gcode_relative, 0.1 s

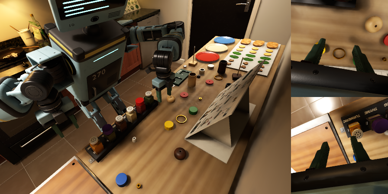R 341 -375 1037, 0 1 -100, 16 99 1, 48. L 490 52 963, 1 0 -100, 16 99 0, 61. Base. Camera 843 -455 1479, -53 56 -64, 77 62 -10

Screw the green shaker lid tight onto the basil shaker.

T2 G91 G1 X20.7 Y15.8 Z-6.3 A0.1 B-0.1 C9.0 S63.8
